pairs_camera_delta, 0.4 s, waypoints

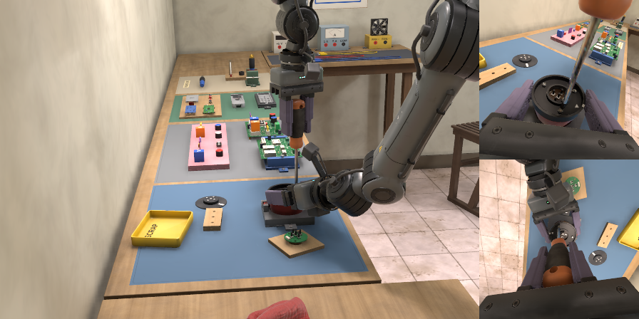R 114 -65 1184, 2 94 34, -91 16 -38, 33. L 105 70 1248, -47 4 88, 86 -20 46, 81. Base. Camera 544, -4 -94 -33

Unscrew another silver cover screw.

R: position x=+0 y=+0 z=-1 rotation rx=+2.1 ry=+51.5 rz=+18.2 grip=-13 | L: position x=+0 y=+0 z=+0 rotation rx=+0.0 ry=+0.1 rz=+0.1 grip=-9 | base forward=+0 left=+1 turn_left=+0.0
